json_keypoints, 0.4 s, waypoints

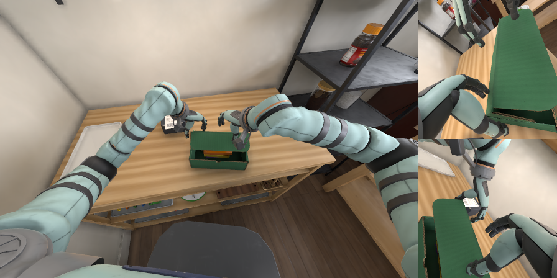R 446 -19 1011, 12 9 -99, 79 60 15, 63, tips 13 2 105, 17 77 105, 4 77 106. L 484 101 951, -7 7 -99, -67 73 10, 62, tips 13 -2 104, 18 -76 105, 3 -77 105. Base. Head 6 46. Camera 133 8 1372, 60 7 -79, 10 -99 -1
{"right": {"points": [431.8, -29.8, 1129.7, 413.7, -44.0, 1004.8, 479.1, 5.3, 1017.2], "thumb": [13.1, 1.7, 104.8], "index": [17.5, 77.2, 105.1], "middle": [3.6, 77.0, 105.5]}, "left": {"points": [492.0, 92.4, 1070.0, 455.8, 131.3, 954.8, 511.3, 71.0, 946.5], "thumb": [13.3, -1.6, 104.5], "index": [17.7, -75.9, 105.1], "middle": [3.5, -77.2, 105.3]}, "base": [0.0, 0.0, 0.000], "head": [0.100, 0.801]}

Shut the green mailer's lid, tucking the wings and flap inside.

{"right": {"points": [412.1, -15.4, 1107.7, 403.4, -22.1, 981.3, 469.2, 23.0, 1001.1], "thumb": [13.3, 1.6, 104.9], "index": [17.5, 76.2, 106.1], "middle": [3.6, 76.1, 105.5]}, "left": {"points": [506.7, 94.5, 1074.0, 474.8, 134.0, 957.8, 525.4, 69.6, 951.1], "thumb": [13.4, -1.5, 104.5], "index": [17.8, -75.9, 106.1], "middle": [3.5, -77.6, 105.8]}, "base": [0.1, 0.3, 0.000], "head": [0.102, 0.800]}
